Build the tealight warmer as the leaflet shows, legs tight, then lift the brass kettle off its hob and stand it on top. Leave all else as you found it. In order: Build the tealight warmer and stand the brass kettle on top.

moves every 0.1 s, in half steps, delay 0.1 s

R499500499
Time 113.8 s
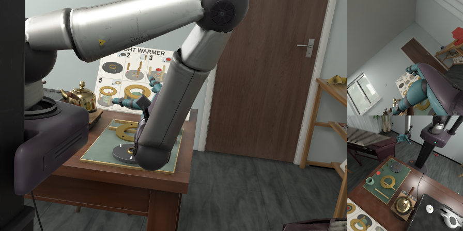C516 R481553500433490574571461559096t515488623i521606624m504606625r487607622l472604602e517492419

Rm500498500
Ri498500500m500481499r500489501l500498501
Ri496500500m500456485r500458494l502476507
Ri495500500m502445462r502437467l506446496
R497498500m502460457r503450448l507440468
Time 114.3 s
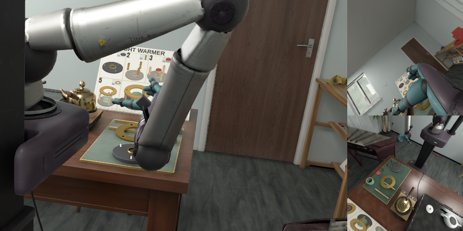C516 R481553500433490574571461559085t515488623i518605624m504571617r487576620l473588608e517492419

Ri498500500m502483470l505462455
Rl501489465
Rm500499494l500500486
Rt500501500i500499500m500500495r500501495l500501494
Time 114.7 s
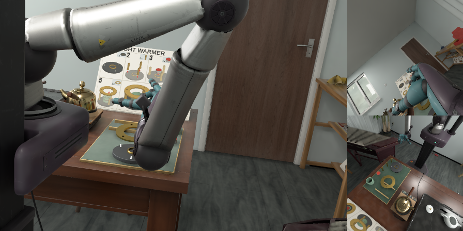C516 R481553500433490574571461559071t515488623i516605624m506543579r490539571l479538566e517492419

R500500500499500496500t500512501i500489501
R503498503494502492500t500515501i500487501
R506498506490502485500t500515501i500485501
R509496511485504478500t500513500i500486500
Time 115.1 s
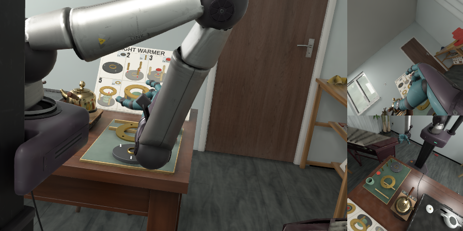C516 R481553500433492574570460559056t515498624i515595625m506544574r490540566l478539560e517491419

R512496514482506469500t500514500i500487500
R514496517478506462500t500513500i500488500
R516496518474508458500t500511500i500488500
R516496518472508457500t500509500i500495500
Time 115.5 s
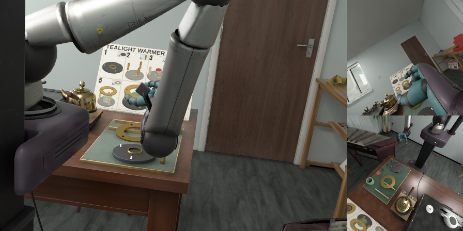C516 R483554502435511576564455562028t515516624i515577625m506543574r490540566l479539560e513483421

R515496520472508457500t500503500i500495500
R515496520472508457500t500502500
R516496521472508454500t500502499i500496499
R515496522472508454500t501513497i501487497m500500498r500500498l501501498
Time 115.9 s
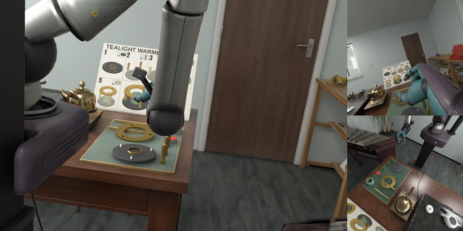C516 R486554505444537574556451567020t515522624i516570625m506543574r490540566l479539560e505469424

R515496522472506454500t500505499i500495499m500500499r500500499l500500499
R515496522472506457500t501510498i501490498m500500498r500500498l500501498
R513498521472508457500t499494502i499507502m500500502r500500501l500500501
R510500521472508457500m500500502
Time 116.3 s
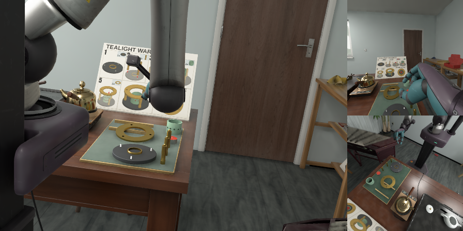C516 R490555509459560569546449572005t516532622i516561623m506543572r490540565l478539558e494458428

R510500521472508457500
R510502521471508455500
R509504520472508454500
R507506518472508454500
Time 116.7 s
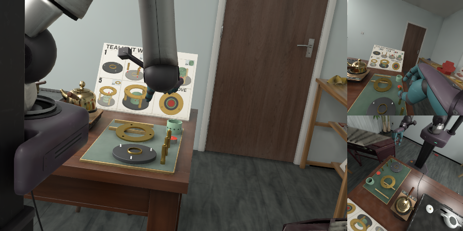C516 R492556512476576561538450578017t515525625i515569626m506543575r490540566l479539559e483450432

R507508518474508455500
R507508518472508457500
R515520522470506462500
R523538531464504474500
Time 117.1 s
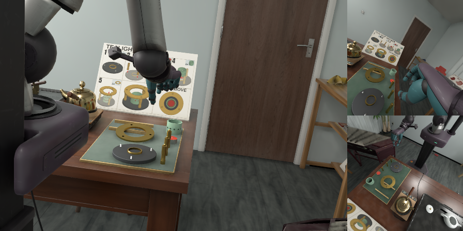C516 R494558515498587549530454583017t515524625i515569626m506543575r490540566l479539559e474445437

R530560538462502488500
R533582540459500499500
R532592536461500506500
R528592532465500508500
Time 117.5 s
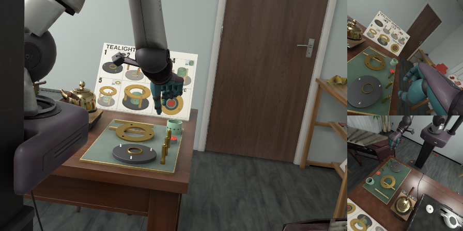C516 R499566519508595531527468591017t515524625i515569626m506543575r490540566l479539559e474446444

R522582526470500508500
R517570519475500506500
R513556515479500505500
R512544511483500503500
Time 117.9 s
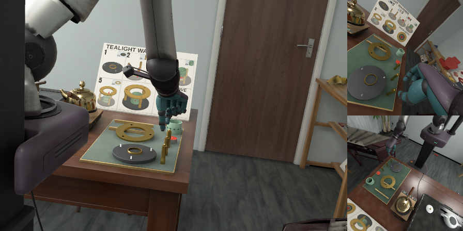C516 R503580524504599513528487595017t515524625i515569626m506543575r490540566l479539559e481454453

R507528507489500503500
hold
hold
hold
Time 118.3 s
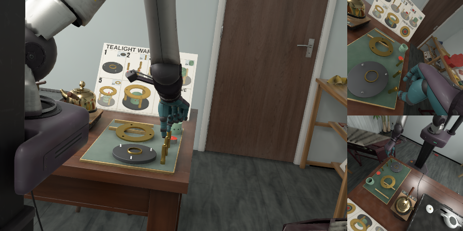C516 R504586525502600505528495596017t515524625i515569626m506543575r490540566l479539559e484458457

R499500499
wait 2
R499508499
R499522499
R499538499
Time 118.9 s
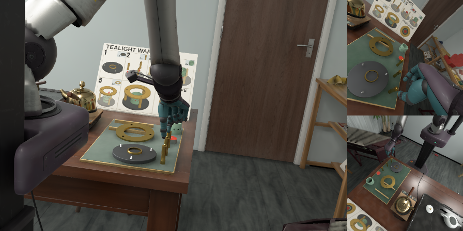C516 R504587525501600505528495596017t515524625i515569626m506543575r490540566l479539559e485458457

R499550499
R499552499
R499548499
R499540499
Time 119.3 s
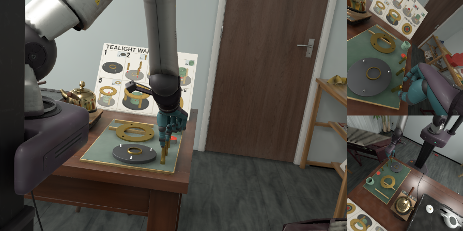C516 R504594525501600505528495596017t515524625i515569626m506543575r490540566l479539559e486463462

R499530499
R499520499
hold
hold
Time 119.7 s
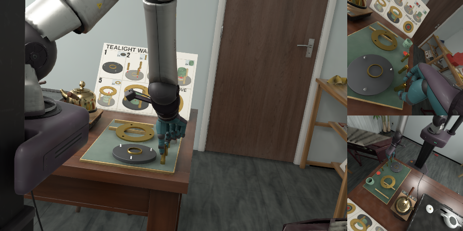C516 R504599525501600505528495596017t515524625i515569626m506543575r490540566l479539559e487467467

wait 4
R499498499
hold
hold
Rt501507500i500495500
hold
Rt500506500i500494500
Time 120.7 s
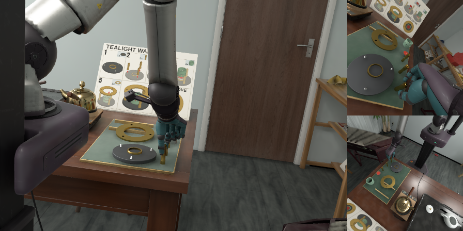C516 R504600525501600505528495596013t515527625i515567626m506543575r490540566l479539559e487467467

Rt500505500i500494500
Rt499505500i500494500
Rt500505500i501494500
Rt500501500i500497500
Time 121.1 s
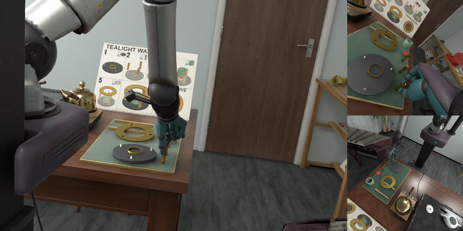C516 R504600525501600505528495596004t515533625i516560626m506543575r490540566l479539559e487467467

Rt501505498i501494498m500500499r500500499
R499498499t501510496i501491496m500500497r500500497l500500498
Rt501513496i502489496l501500497
Rm500500497r500500497
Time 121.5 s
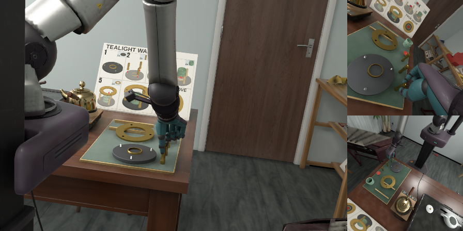C516 R504600525501600505528495596002t515534624i516559625m506544573r490540564l479539558e487467467

Rm500500497r500500497l501501497
Ri502489496m500500497r500500497
Rm500500497r500500497l500500498
Ri501488496m500500497r500500497l500500498
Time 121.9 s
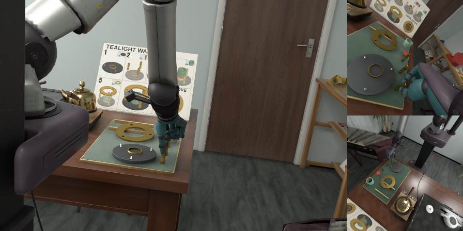C516 R504600525501600505528495596002t515535624i516559625m506544569r490540561l479540555e487467467

hold
Ri501489496m500500497r500501498l500501498
R500496497
R500484497m500500497r499501498l500501498
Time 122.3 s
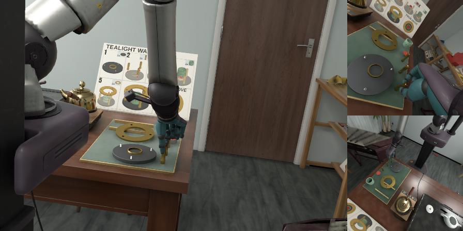C516 R504600525501600505528495596002t515535624i516559625m506544566r491541558l479540552e487467467

R497468497
R486450495500498500500
R470442491500494500500m500501499r500502499l500501500
R443450487500486500500
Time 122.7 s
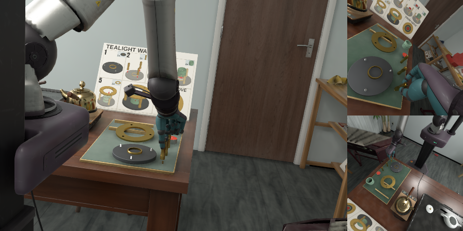C516 R503595525501600505527495596002t515535624i516559625m506544564r490541556l478541551e486464465

R418468482500480500500
R409484479500476500500
R409494479500476500500
R423496482500480500500
